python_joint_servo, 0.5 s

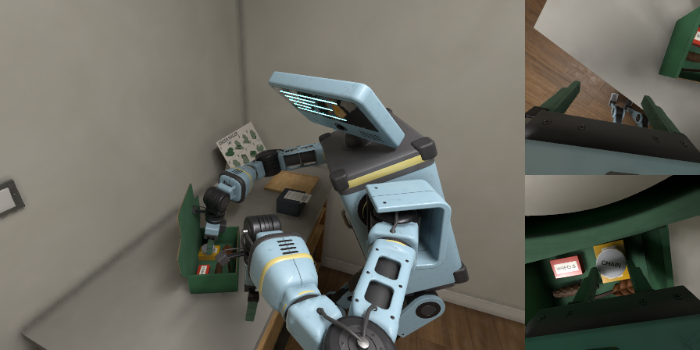R joints 101 10 -86 75 66 -82 59, 585 -17 52, 20 2 -98, 10 -99 0, 50. L joints 106 69 -79 135 81 -91 71, 392 290 157, 16 2 -99, 10 -99 0, 110. Torso joints 423. Base. Camera 304 798 754, 9 -89 -44, -100 -9 -2
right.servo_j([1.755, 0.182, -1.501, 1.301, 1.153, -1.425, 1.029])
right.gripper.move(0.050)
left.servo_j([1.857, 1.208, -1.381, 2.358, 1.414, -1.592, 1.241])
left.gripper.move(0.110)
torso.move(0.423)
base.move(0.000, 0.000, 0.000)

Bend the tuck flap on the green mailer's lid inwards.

right.servo_j([1.740, 0.179, -1.508, 1.293, 1.139, -1.413, 1.029])
right.gripper.move(0.065)
